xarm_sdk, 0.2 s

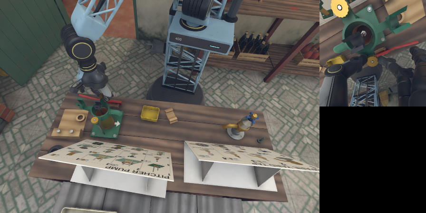R 634 -311 179, 1 -1 -100, -33 -94 1, 22, tips 0 -24 175, 30 95 176, 0 21 177, -30 103 173. Base. Camera 964 27 780, -50 -10 -86, -27 96 5
arm.set_servo_cartesian([633.7, -311.0, 178.8, 179.6, -0.7, -19.3])
arm.set_gripper_position(122)
arm.move_thumb(0.0, -24.4, 175.2)
arm.move_index(30.3, 95.3, 176.0)
arm.move_middle(0.0, 20.8, 177.4)
arm.move_ring(-30.3, 103.2, 173.3)
base.move(0.0, 0.0, 0.0)

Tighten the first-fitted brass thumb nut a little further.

arm.set_servo_cartesian([630.4, -310.2, 179.6, 179.8, -0.3, -26.8])
arm.set_gripper_position(37)
arm.move_thumb(0.0, 1.6, 164.2)
arm.move_index(30.3, 95.1, 176.1)
arm.move_middle(0.0, -17.5, 156.9)
arm.move_ring(-30.3, 107.5, 170.0)
